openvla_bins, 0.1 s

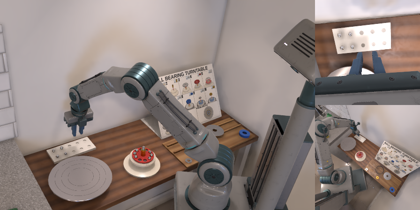R -346 117 1485, -20 73 65, 81 -25 53, 21. Base. Camera 1060, 10 -83 -54

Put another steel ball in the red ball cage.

113 135 133 130 127 129 48 128 128 128
